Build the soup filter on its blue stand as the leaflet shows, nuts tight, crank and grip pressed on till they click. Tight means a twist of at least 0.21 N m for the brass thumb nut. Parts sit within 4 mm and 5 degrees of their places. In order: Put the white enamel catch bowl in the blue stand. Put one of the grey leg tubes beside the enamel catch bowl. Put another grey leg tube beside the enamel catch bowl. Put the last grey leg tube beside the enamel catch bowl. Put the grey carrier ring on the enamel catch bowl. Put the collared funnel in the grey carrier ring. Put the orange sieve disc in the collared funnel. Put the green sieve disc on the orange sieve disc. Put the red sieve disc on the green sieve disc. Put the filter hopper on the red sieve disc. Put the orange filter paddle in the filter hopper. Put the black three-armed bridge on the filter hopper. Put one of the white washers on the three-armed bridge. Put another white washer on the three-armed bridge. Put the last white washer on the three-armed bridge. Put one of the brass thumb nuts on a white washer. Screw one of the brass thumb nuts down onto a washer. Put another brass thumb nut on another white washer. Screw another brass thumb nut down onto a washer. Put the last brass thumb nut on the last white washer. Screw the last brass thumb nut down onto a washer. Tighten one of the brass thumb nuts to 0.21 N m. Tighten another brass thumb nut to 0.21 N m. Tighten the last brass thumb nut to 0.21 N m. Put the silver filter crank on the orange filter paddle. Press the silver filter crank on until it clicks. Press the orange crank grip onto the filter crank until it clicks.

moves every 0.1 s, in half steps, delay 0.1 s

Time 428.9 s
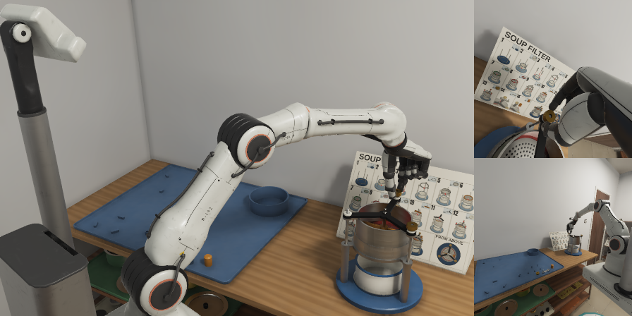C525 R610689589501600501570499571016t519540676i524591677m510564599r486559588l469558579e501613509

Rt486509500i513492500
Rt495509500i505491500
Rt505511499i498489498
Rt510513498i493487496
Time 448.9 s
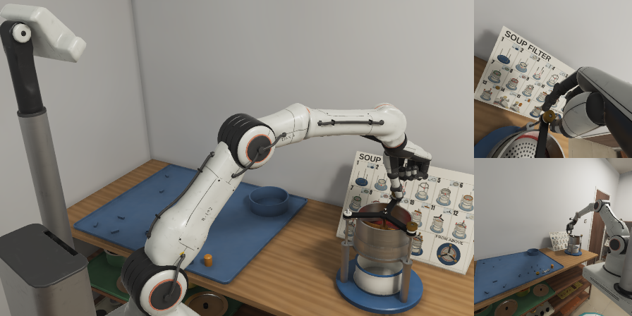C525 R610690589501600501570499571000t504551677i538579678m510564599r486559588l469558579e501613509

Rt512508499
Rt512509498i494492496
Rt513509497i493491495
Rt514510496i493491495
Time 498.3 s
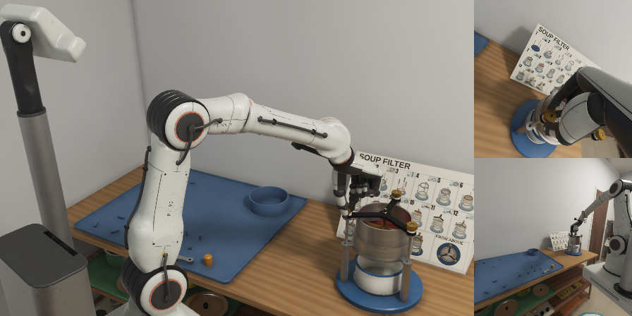C525 R572691568500600499571500571011t519542676i523585678m509563599r486559588l469558580e468592490

Rt502497500i499503500
Rt500495500i500504500
Rt498497500i503503500
Rt491500500i509500500
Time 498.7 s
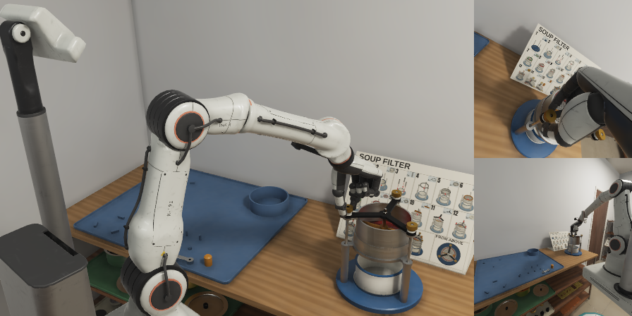C525 R572691569500600499571500571017t520538676i523589678m509563599r486559588l469558580e468592490

Rt484505500i514495500
Rt484509500i515491500
Rt491510499i509491499
Rt501511499i500490498
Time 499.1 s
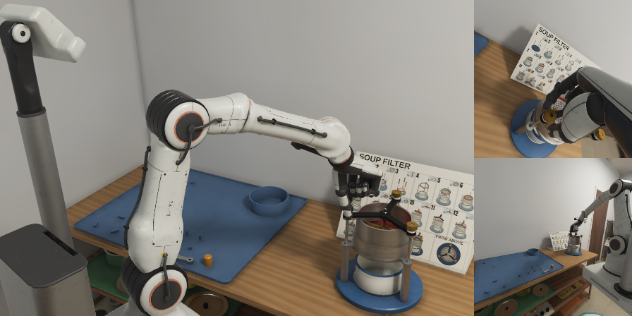C525 R572691569500600499571500571008t503544677i540583678m509563599r486559588l469558580e468592490

Rt508512499i494488497
Rt510512499i492487496
Rt511507500i494491497
Rt511507499i494491496
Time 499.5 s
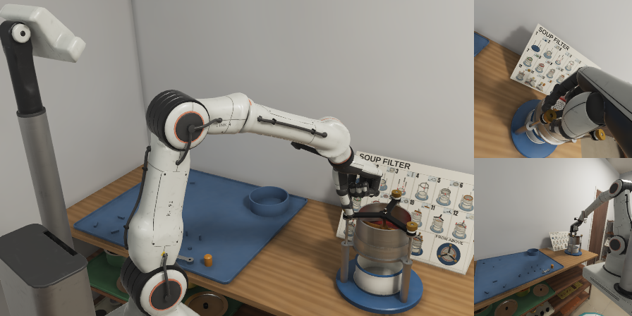C525 R572691569500600499571500571000t505550676i538578678m509563599r486559588l469558580e468592490

Rt512507498i494491496
Rt513507498i493491496
Rt514508497i493491495
Rt514510497i493490495
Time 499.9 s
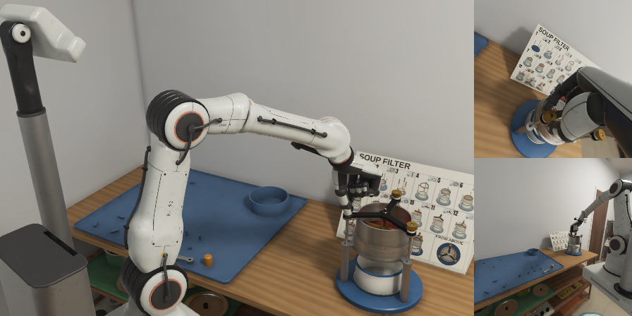C525 R572691569500600499571500571007t510545676i531583678m509563599r486559588l469558580e468592490

Rt514512496i494488495
Rt511513496i495487495
Rt509514496i498487496
Rt501498500i498501500
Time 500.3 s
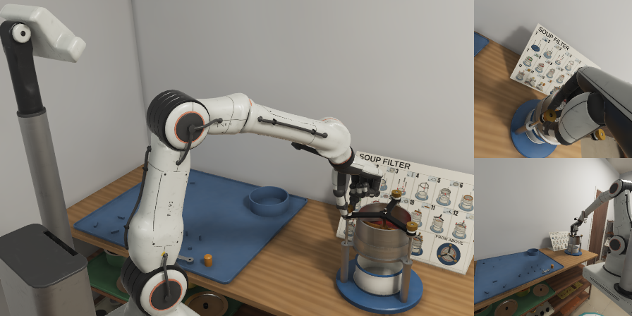C525 R572691568500600499571500571011t521542676i522585678m509563598r486559588l469558580e468592490

Rt500495500i500504500
R498498499t498495500i501504500
Rt493498500i506502500
Rt487503500i513498500
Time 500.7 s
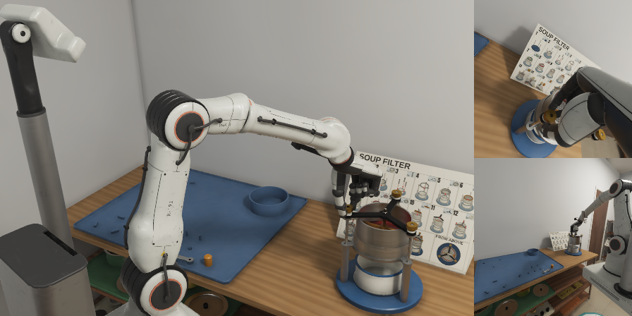C525 R572691569500600499571500571017t518538677i525589678m509563599r486559588l469558580e468592490

Rt484508500i516493500
Rt488510500i512491500
Rt496510500i503491499
Rt506511499i496489497
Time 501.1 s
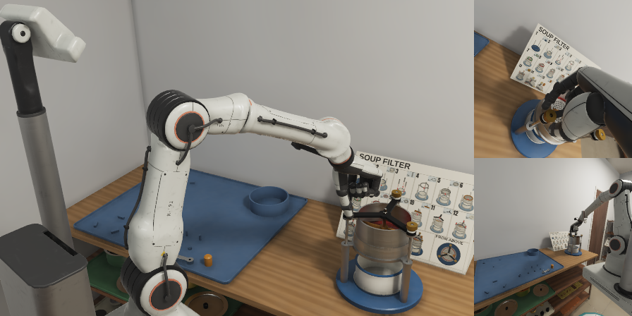C525 R572691569500600499571500571005t502546677i541581678m509563599r486559588l469558580e468592490

Rt510512498i492487496
Rt512507499i494490497
Ri494490497
Rt512507499i495491496
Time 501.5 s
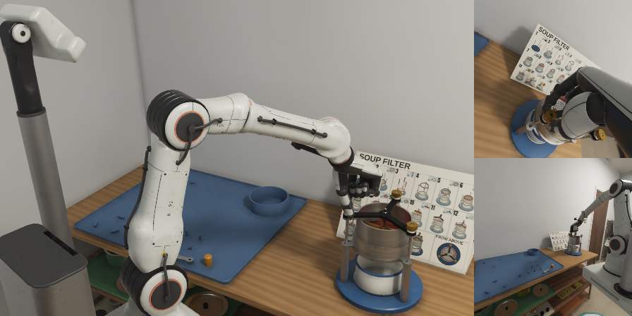C525 R572691569500600499571500571001t507549677i537579679m509563599r486559588l469558580e468592490

Rt511508498i493490495
Rt512509497i493490495
Rt513510497i493490495
Rt513511496i494489495
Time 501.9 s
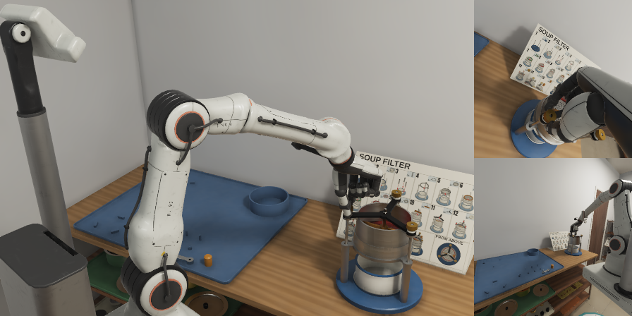C525 R572691569500600499571500571007t511545677i532583678m509563599r486559588l469558580e468592490

Rt512512496i494488495
Rt510513496i496487496
Rt504499500i497501500
Rt501497500i499504500
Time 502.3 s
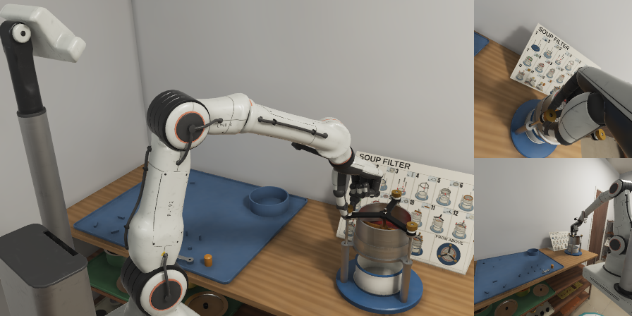C525 R572691568500600499571500571012t520542677i522586678m509563598r486559588l469558580e468592490

Rt501496500i500504500
Rt496497500i504503500
Rt489501500i510499500
Rt484506500i515494500
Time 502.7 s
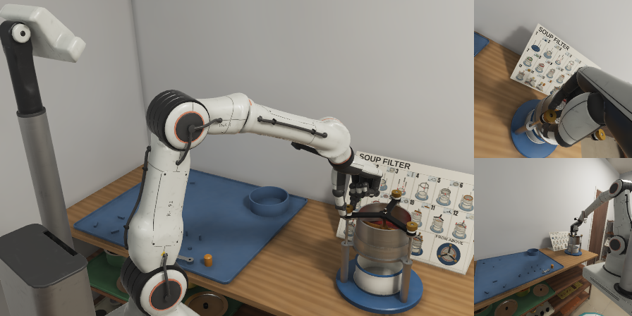C525 R572691569500600499571500571017t516538677i528589678m509563599r486559588l469558580e468592490

Rt485509500i514491500
Rt493509499i507491499
Rt502511499i498490498
Rt509512499i493488497
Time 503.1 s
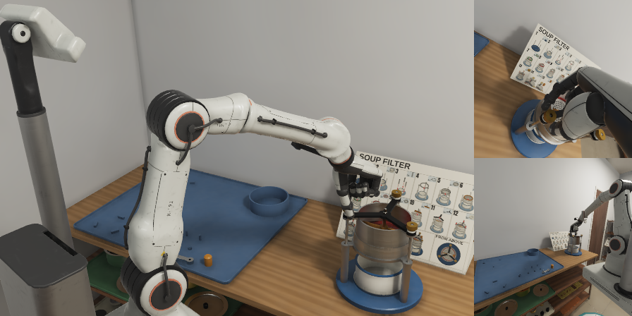C525 R572691569500600499571500571002t502548676i541579678m509563599r486559588l469558580e468592490

Rt510512499i493488496
Rt511507500i494491497
R499500497t512507499
Rt512507498i494491496
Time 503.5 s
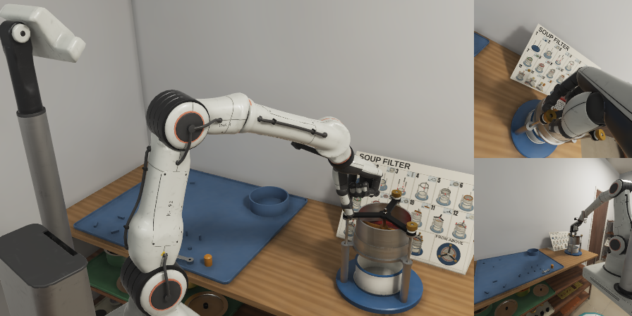C525 R572691569500600499571500571001t506549677i537579679m509563599r486559588l469558580e468592490

Rt513508497i494491495
Rt513509497i493490495
Rt514510497i493489495
Rt513511496i494488495
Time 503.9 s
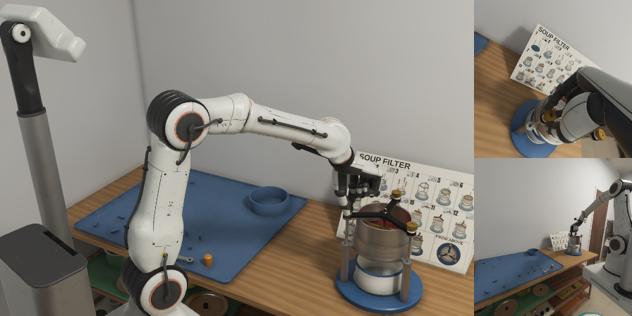C525 R572691569500600499571500571008t514544677i529584678m509563599r486559588l469558580e468592490

Rt511513496i495487495
Rt509514496i498487496
Rt502498500i498502500
Rt501495500i500505500
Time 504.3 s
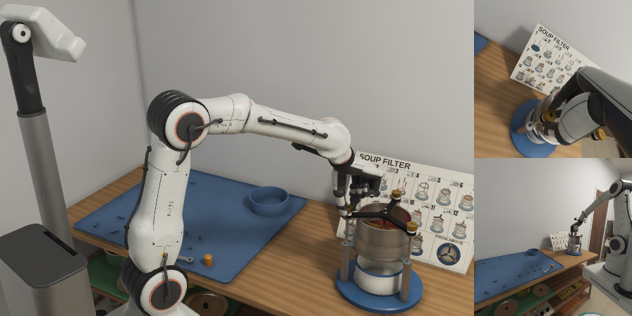C525 R572691568500600499571500571011t521542677i522585678m509563598r486559588l469558580e468592490

Rt498496500i502504500
Rt492499500i508501500
Rt485504500i513496500
Rt484509500i515492500
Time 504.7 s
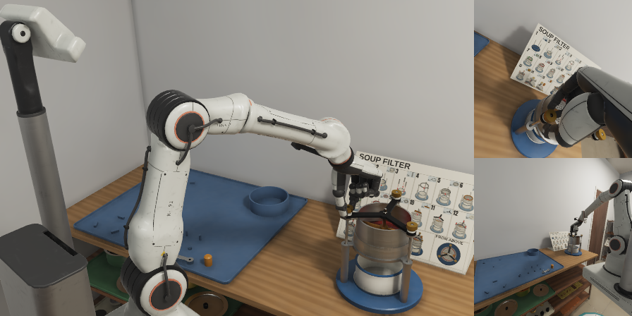C525 R572691569500600499571500571017t515538677i528589678m509563599r486559588l469558580e468592490

Rt490510499i510491499
Rt499510499i502491498
Rt507511499i495489497
Rt510512499i493487497
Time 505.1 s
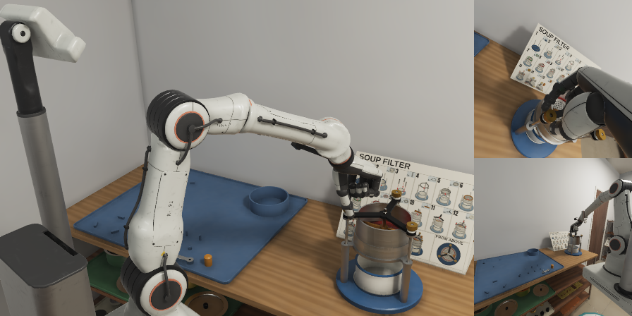C525 R572691569500600499571500571000t504550676i539578677m509563599r486559588l469558580e468592490

Rt511507500i494491497
Rt511506499
Rt512507499i494491496
Rt512507498i493491496
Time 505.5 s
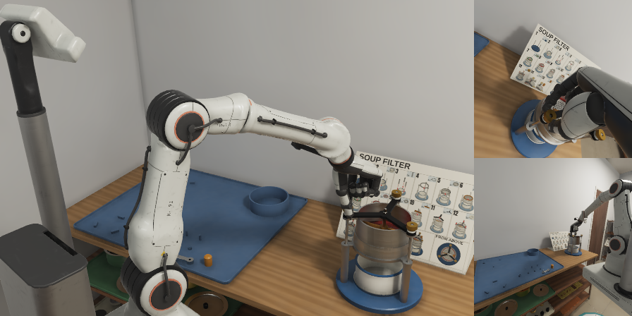C525 R572691569500600499571500571002t507548677i536579678m509563599r486559588l469558580e468592490

Rt513508497i492491495
Rt514510497i493490495
Rt513511496i494489495
Rt512513496i495488495
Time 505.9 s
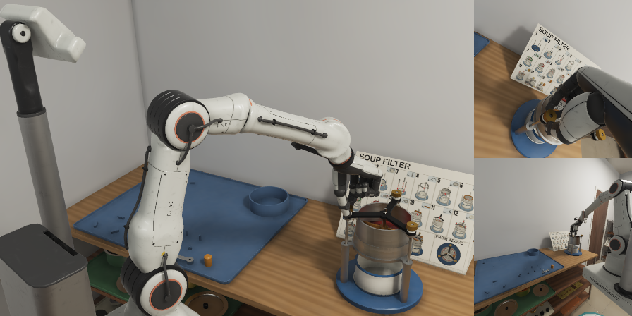C525 R572691569500600499571500571010t515543677i527584678m509563599r486559588l469558580e468592490

Rt510514496i497487496
Rt503499500i497501500
Rt501496500i499504500
Rt500495500i501504500
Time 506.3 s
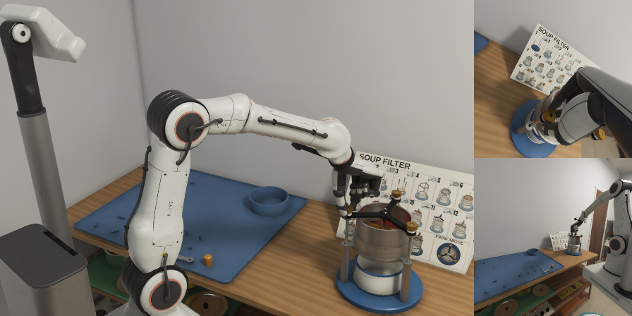C525 R572691568500600499571500571013t520541677i522587678m509563598r486559588l469558580e468592490

Rt495498500i505502500
Rt488502500i512498500
Rt484507500i516494500
Rt486509500i513491500
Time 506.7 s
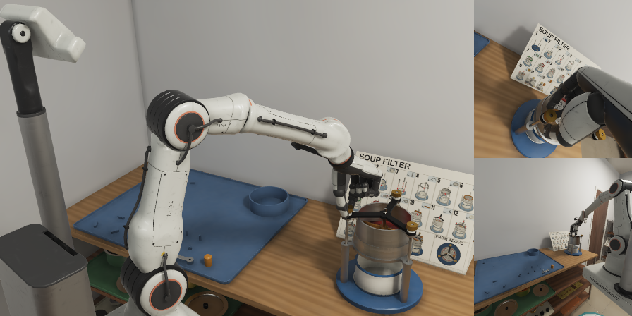C525 R572691569500600499571500571013t508541677i535586678m509563599r486559588l469558580e468592490

Rt495510499i505491499
Rt504511499i497489498
Rt510512498i493487496
Rt511507500i493490497
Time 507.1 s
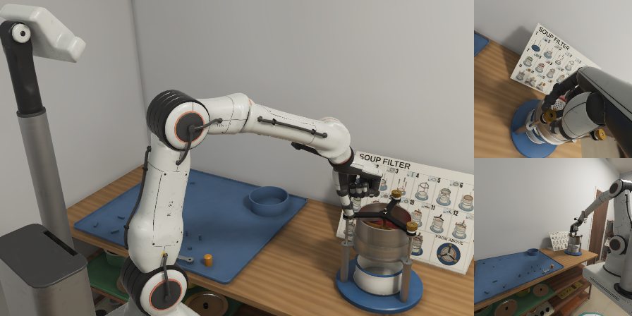C525 R572691569500600499571500571000t504550676i539578678m509563599r486559588l469558580e468592490

Rt511507500
Rt511507499i494491496
R499500497t512507498i494491495
Rt513508497i493491495
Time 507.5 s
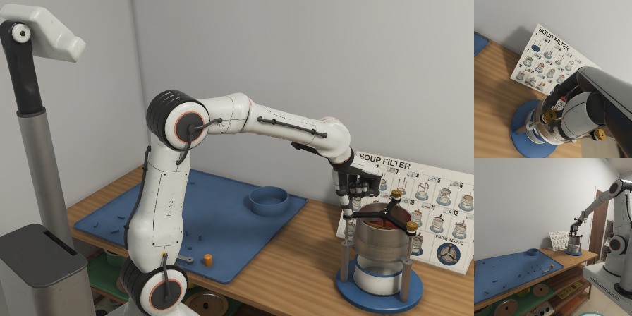C525 R572691569500600499571500571002t507548677i536580678m509563599r486559588l469558580e468592490

Rt514509497i493490495
Rt514510497i493489496
Rt513512497i494488496
Rt511513496
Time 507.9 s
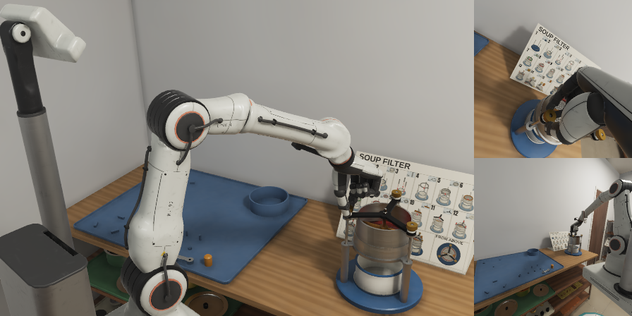C525 R572691569500600499571500571010t517543677i525585678m509563599r486559588l469558580e469592490

Rt504499499i497500499
Rt502497499i499502499
Rt500496500i499504500
Rt498497500i503503500
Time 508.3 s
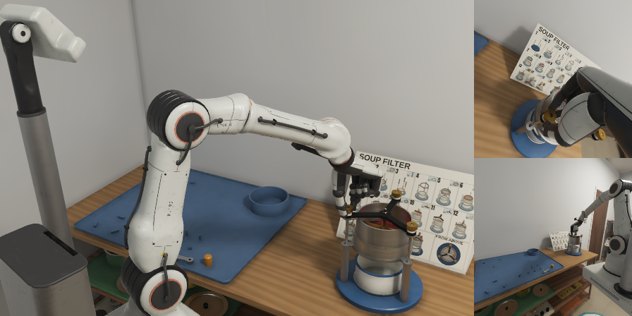C525 R572691569500600499571500571015t521539676i522588678m509563599r486559588l469558580e468592490

Rt490500500i509500500
Rt484505500i514495500
Rt484509500i515492500
Rt491509500i508491499
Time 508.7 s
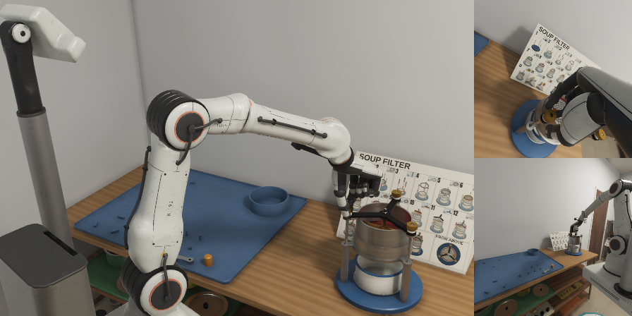C525 R572691569500600499571500571010t505543676i538584678m509563599r486559588l469558580e468592490

Rt501510499i500490498
Rt508512499i494488497
Rt511512498i493487496
Rt511507500i494490497
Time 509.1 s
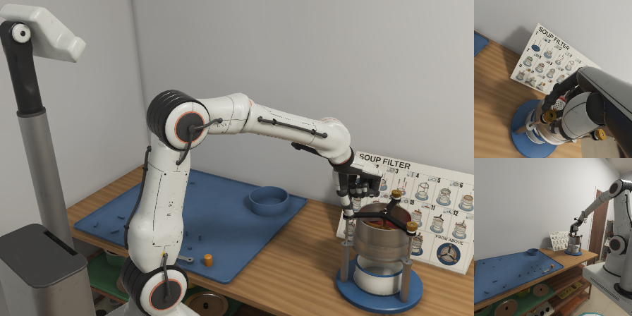C525 R572691569500600499571500571000t504550676i538578678m509563599r486559588l469558580e468592490

Rt511507499i494491496
Rt512507499i494491496
Rt513508498i493491495
Rt514508497i493490495
